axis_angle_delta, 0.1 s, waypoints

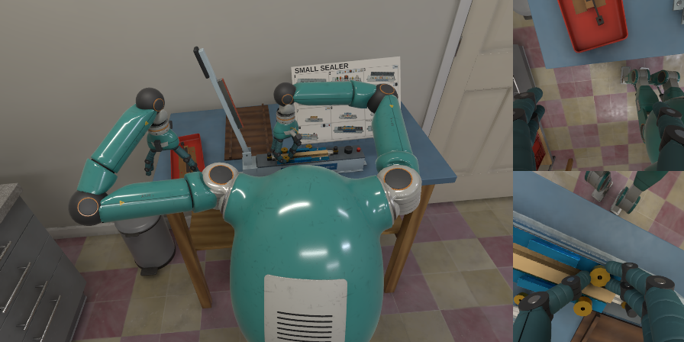R 358 66 87, -5 0 -100, -61 79 3, 16, tips 0 -17 145, 12 16 147, -12 15 147. L 184 404 173, 0 0 -100, 0 -100 0, 126, tips 0 75 145, 12 -74 147, -12 -74 147. Base. Camera -548 11 826, 74 13 -66, 11 -99 -8

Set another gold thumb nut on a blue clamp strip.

right position: 0.0 0.0 0.1; rotation: -0.02 0.00 -1.00 11.0; gripper: 0.1; thumb: 0.0 0.8 -0.2; index: 0.0 -0.7 -0.2; middle: 0.0 -0.7 -0.2
left position: -0.1 0.0 0.0
base: 0.0 0.0 0.0
